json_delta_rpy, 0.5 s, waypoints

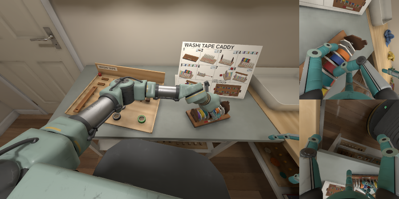R 303 -470 101, 0 0 -100, 0 100 0, 142, tips 0 -82 147, 71 41 147, -71 41 147. L 518 -260 68, 33 -70 -64, 28 -57 77, 56, tips 0 -28 101, 34 -20 147, -35 -20 147. Base. Head 12 50. Camera 101 12 547, 63 13 -76, 20 -98 0

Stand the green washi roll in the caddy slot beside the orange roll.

{"right": {"position": {"x": -0.1, "y": -0.1, "z": 0.0}}, "left": {"position": {"x": -1.3, "y": 4.8, "z": 42.5}, "rotation": {"roll": 1.1, "pitch": 0.3, "yaw": 0.0}, "thumb": {"thumb_x": 0.0, "thumb_y": 0.1, "thumb_z": -0.1}, "index": {"index_x": 1.3, "index_y": -0.5, "index_z": 0.0}, "middle": {"middle_x": -0.4, "middle_y": -0.4, "middle_z": 0.1}}, "base": {"forward": -0.1, "left": 0.2, "turn_left": 0.0}}
